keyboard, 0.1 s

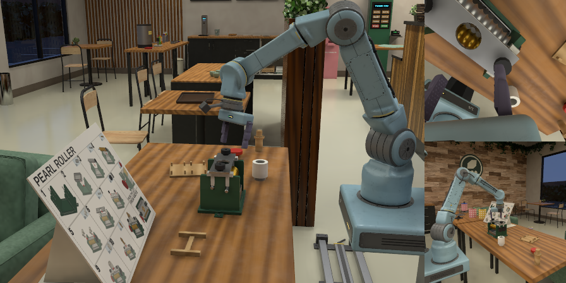R 37 367 1315, -18 97 -15, -70 -2 71, 72. Base. Camera 547, 0 27 96, 100 0 0

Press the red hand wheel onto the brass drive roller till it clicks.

> d7 w24 k1 e6 j2
